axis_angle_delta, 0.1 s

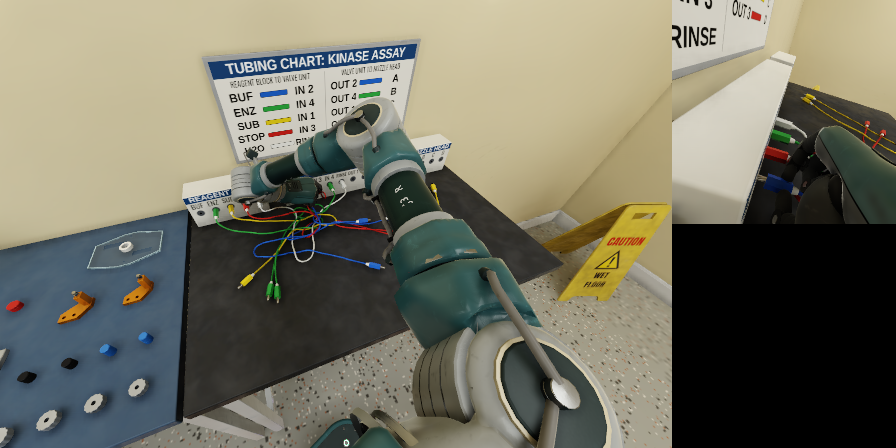R 606 -368 38, 24 -39 -89, -45 -86 26, 1, tips 16 35 106, 19 57 107, 6 45 63, -10 43 55, -22 42 50. Base. Head -41 46. Camera 114 -56 528, 53 -45 -72, -65 -76 0

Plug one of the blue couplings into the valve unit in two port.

position: 0.3 -0.1 0.1; rotation: 0.21 0.73 -0.65 1.5; gripper: 0.0; thumb: 0.4 2.1 -1.3; index: 0.4 -1.9 -1.3; middle: 0.0 0.0 -0.1; ring: 0.0 0.0 0.0; little: 0.0 0.1 0.0
base: 0.0 0.0 0.0
